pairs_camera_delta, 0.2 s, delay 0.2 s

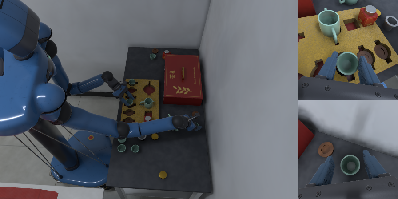R 300 153 1408, 63 12 77, 48 73 -50, 67. L -133 12 1494, 61 71 37, -53 70 -48, 49. Base. Camera 1313, -1 -57 -82

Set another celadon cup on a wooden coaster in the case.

R: position x=+0 y=+4 z=+5 rotation rx=+0.0 ry=+0.1 rz=+0.2 | L: position x=+1 y=+4 z=+6 grip=-10 | base forward=+0 left=+0 turn_left=+0.0
